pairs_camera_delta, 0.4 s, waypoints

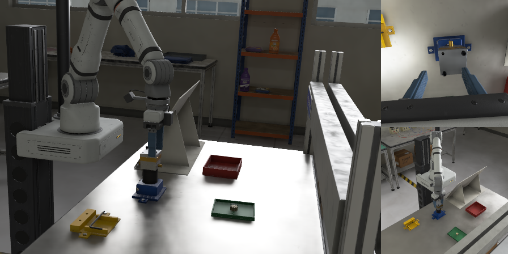R -102 64 1315, -5 97 25, 20 -23 95, 64. Base. Camera 1349, 5 -97 -25

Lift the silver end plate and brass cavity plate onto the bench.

position x=+0 y=-3 z=+0 rotation rx=-1.9 ry=+41.2 rz=+10.4
